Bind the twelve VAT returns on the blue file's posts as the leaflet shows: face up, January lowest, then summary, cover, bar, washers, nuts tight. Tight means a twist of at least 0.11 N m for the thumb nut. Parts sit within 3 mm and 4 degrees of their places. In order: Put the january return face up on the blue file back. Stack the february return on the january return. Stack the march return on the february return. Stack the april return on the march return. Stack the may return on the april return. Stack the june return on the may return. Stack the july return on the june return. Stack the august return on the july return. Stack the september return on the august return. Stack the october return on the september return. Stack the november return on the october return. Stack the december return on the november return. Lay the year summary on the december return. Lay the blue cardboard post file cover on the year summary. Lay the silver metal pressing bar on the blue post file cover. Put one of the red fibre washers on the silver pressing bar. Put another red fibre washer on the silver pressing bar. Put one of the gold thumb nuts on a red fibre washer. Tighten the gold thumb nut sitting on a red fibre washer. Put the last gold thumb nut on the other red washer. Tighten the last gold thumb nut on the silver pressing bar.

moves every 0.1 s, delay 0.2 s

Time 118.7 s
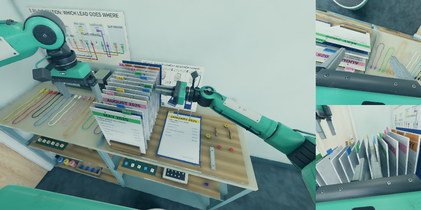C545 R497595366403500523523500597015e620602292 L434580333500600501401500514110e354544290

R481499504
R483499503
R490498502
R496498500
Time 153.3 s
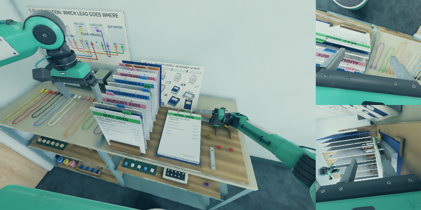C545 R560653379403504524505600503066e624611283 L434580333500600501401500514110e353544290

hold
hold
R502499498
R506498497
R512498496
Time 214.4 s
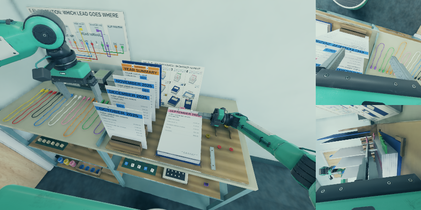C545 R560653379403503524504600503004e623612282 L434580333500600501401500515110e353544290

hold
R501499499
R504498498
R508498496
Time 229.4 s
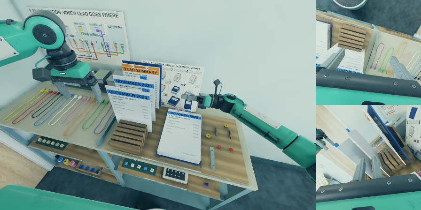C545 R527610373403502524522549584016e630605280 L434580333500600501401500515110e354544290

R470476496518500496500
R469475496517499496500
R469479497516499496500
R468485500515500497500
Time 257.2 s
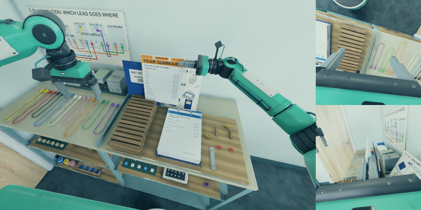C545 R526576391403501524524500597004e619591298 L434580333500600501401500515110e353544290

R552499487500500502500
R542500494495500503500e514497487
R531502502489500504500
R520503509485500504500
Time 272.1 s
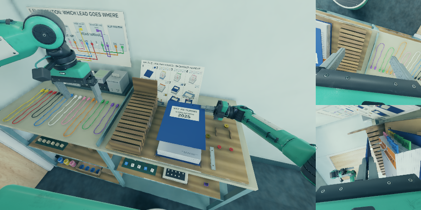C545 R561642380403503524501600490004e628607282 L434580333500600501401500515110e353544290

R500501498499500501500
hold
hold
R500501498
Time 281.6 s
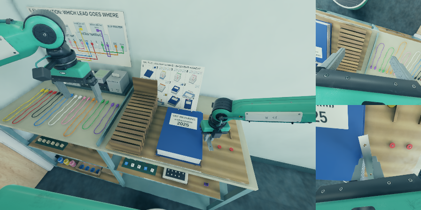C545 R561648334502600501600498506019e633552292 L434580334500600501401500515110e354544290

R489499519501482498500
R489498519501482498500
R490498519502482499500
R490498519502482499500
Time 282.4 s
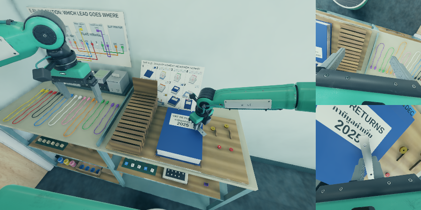C545 R551647352504600507582493557019e620552303 L434580333500600501401500515110e354544290

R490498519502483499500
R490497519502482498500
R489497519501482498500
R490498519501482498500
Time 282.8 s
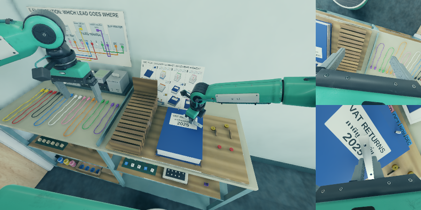C545 R546646361505599510563490577019e614552307 L434579333500600501401500515110e354544290

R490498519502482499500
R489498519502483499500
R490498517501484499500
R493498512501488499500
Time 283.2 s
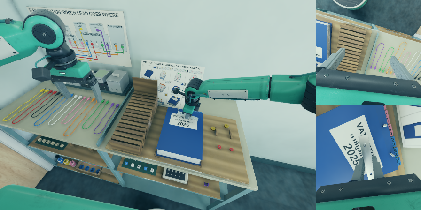C545 R541646370504599513539487591019e607553311 L434579333500600501401500514110e354544290

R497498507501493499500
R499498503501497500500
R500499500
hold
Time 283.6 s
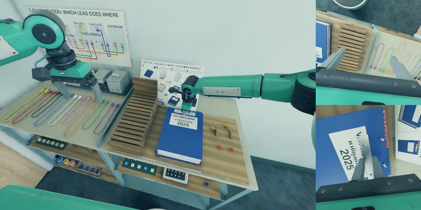C545 R539645375504599514524486596019e603555313 L434579333500600501401500514110e354544290

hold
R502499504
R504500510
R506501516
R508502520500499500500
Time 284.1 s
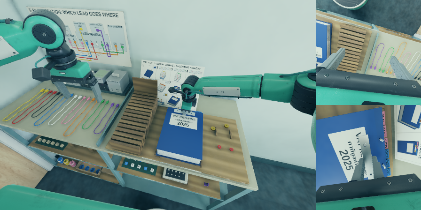C545 R539645376503599514524485596019e603555313 L434579333500600501401500515110e354544290

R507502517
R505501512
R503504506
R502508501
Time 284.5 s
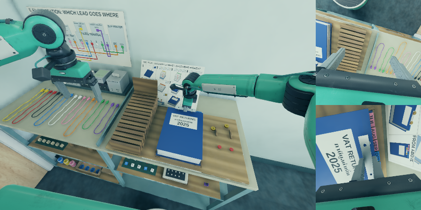C545 R541647384503599514523486596019e600558314 L434579333500600501401500514110e354544290

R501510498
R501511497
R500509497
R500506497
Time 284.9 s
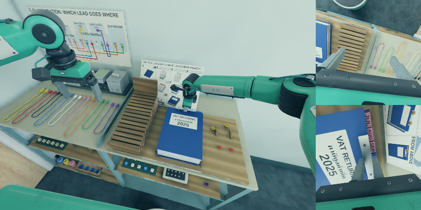C545 R542650386503599514523486596019e599560315 L434579333500600501401500515110e354544290

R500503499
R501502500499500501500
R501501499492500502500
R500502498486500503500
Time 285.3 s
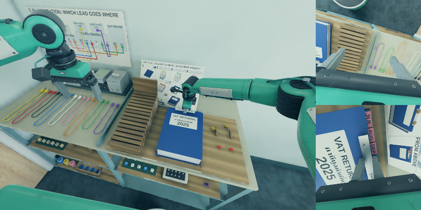C545 R542653386503599514523485596019e598562315 L434579333500600501401500515110e354544290

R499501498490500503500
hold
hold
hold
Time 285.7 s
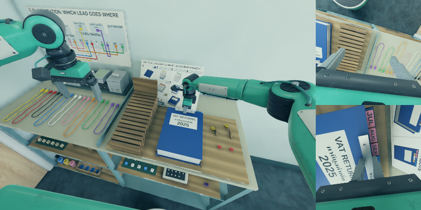C545 R542654386500600500524500597019e594566316 L434580333500600501401500514110e354544290

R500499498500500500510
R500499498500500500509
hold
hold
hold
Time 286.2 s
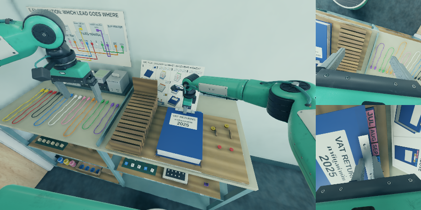C545 R542654386500600500524500597019e594566316 L434579333500600501401500515110e354544290

hold
hold
hold
R502498499
R504492497
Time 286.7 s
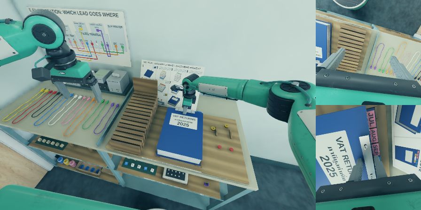C545 R542654386500600500524500597028e595566316 L434579333500600501401500514110e354544290

R506485493500500500504e507490498
R513479483e519482494
R521477473
R529487465
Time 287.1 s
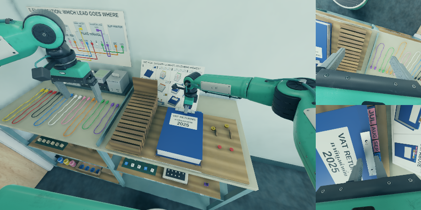C545 R543650384500600500524500597032e597564315 L434579333500600501401500515110e354544290

R532501460
R532508459
R532510459
R532511459
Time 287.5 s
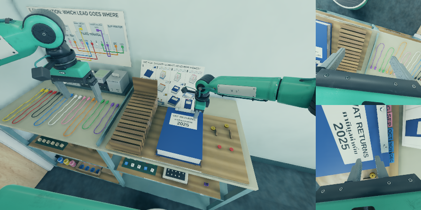C545 R555646369500600501524499597032e613556308 L434579333500600501401500515110e354544290

R532511458
R532510458e529499473
R532510459 Le501499502
R530511461
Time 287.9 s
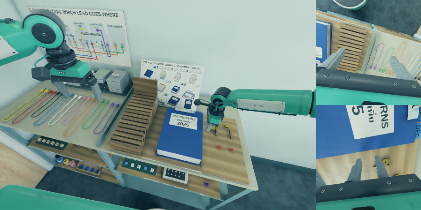C545 R569651351500600501524500597032e629556296 L434579333500600501401500514110e354544290

R528512465
R519514475
R510512486
R504508494
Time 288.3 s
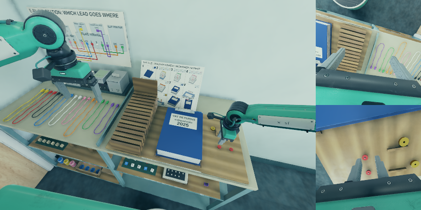C545 R581657336499600501524500597032e641556283 L434580334500600501401500514110e353544291

hold
hold
hold
R498507499
R498514498500500499500
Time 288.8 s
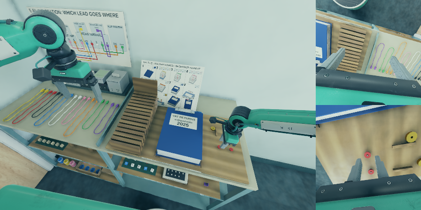C545 R583660333499600500524500597032e643558280 L434580334500600501401500515110e354544290

R499517498
R499516499
R499510499
hold
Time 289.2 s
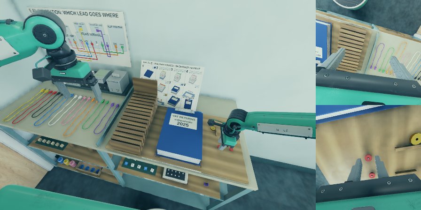C545 R582665333500600500524500597032e642561282 L434580334500600501401500514110e353544291

hold
R500499499500500500468
hold
hold
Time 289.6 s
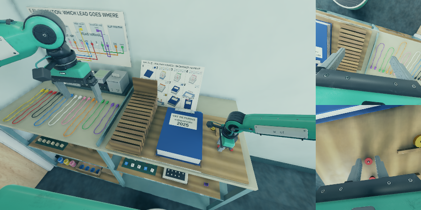C545 R582668333500600500524500597032e641562283 L434580334500600501401500515110e353544291

hold
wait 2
R499491502
R497482506
R491473516
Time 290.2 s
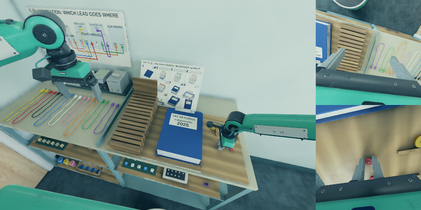C545 R582668333500600500524500597018e641562283 L434580334500600501401500514110e353544291

R485468525
R480471535
R476479541
R474484545e468497532
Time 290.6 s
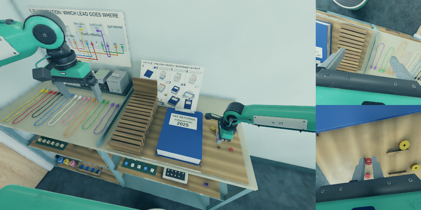C545 R578657340500600500524500597018e639558286 L434580334500600501401500515110e353544291

R475485545e466498531
R475485544e465501529
R475486544e463502527
R475487543
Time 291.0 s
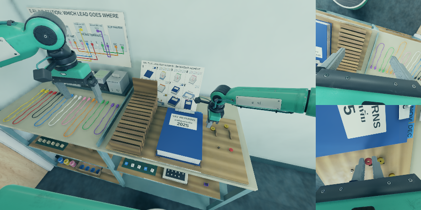C545 R568650360501600499524501597018e626557299 L434580334500600501401500515110e353544290

R477489540
R484498528
R492507515
R498507505
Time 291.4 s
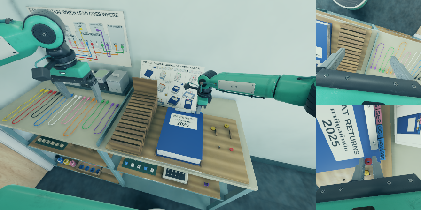C545 R557644379501600499524501597018e610557310 L434579333500600501401500514110e354544290

R501502500501500501500
hold
hold
R497501499
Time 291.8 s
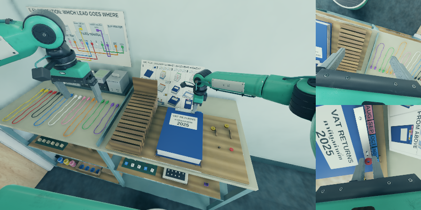C545 R554647383500600500524500597018e605560312 L434579333500600501401500514110e354544290

R494502500
R493502500
R494501500
R497504500
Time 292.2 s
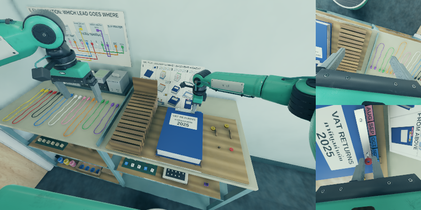C545 R553647383500600500524500597018e604560312 L434579333500600501401500515110e354544290

R500507499
R501509499
R500509499
R500508499
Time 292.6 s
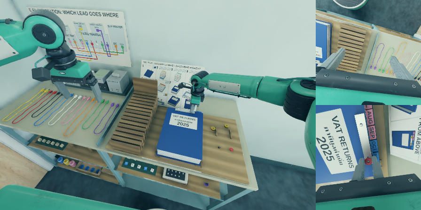C545 R551649384500600500524500597018e603562313 L434579333500600501401500514110e354544290

R501505499
hold
R501500498
hold
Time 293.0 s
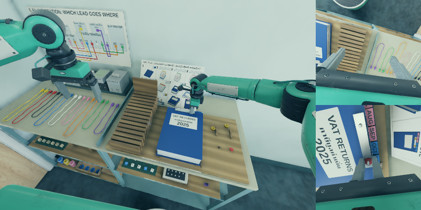C545 R551653384500600500524500597018e602564313 L434579333500600501401500515110e354544290

hold
R501500499500500500510
hold
hold
hold
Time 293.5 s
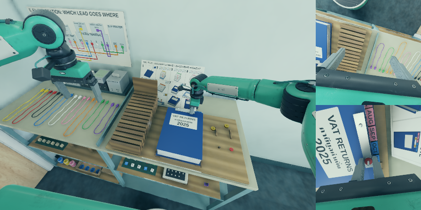C545 R551653384500600500524500597028e602564314 L434579333500600501401500514110e354544290

R501497498
R503491496
R506482493500500500503
R513473485
